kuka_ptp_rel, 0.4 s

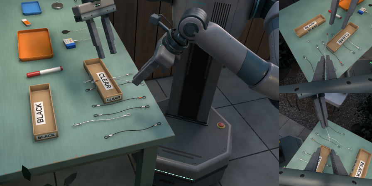R joints -36 108 53 131 -68 65 -4, 468 -290 181, 25 38 -89, 84 -54 0, 36. L joints 79 8 -62 105 -99 86 6, 523 -168 143, 3 -54 -84, -100 -7 1, 6. Torso joints 561. Camera 1271 17 741, -74 -17 -65, -28 96 6

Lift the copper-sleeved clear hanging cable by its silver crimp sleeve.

R: PTP_REL {A1 0.01, A2 0.04, A3 0.01, A4 0.02, A5 0.00, A6 -0.01, A7 0.06}
L: PTP_REL {A1 0.81, A2 -3.95, A3 0.69, A4 -7.85, A5 6.85, A6 1.17, A7 -15.95}
L: GRIP(0.0)
